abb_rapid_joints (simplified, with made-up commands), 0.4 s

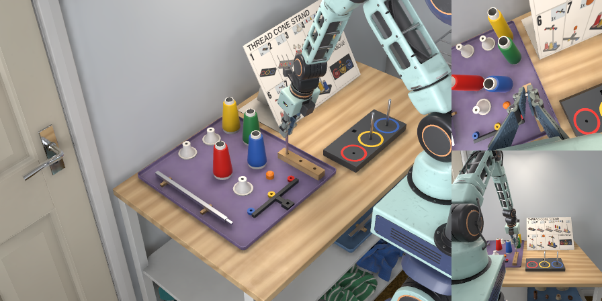R joints 7 40 -3 116 20 5 -20, 547 -85 117, 33 -6 -94, -15 -99 0, 7. Torso joints 438. Base. Camera -394 1028 1287, 56 -52 -65, -72 -69 -7
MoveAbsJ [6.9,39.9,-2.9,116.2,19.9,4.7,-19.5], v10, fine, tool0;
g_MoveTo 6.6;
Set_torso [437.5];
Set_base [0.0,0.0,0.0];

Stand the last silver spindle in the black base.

MoveAbsJ [6.2,33.1,-6.0,119.9,19.9,8.0,-18.2], v150, fine, tool0;
g_MoveTo 0.0;
Set_base [-0.1,-0.2,0.0];
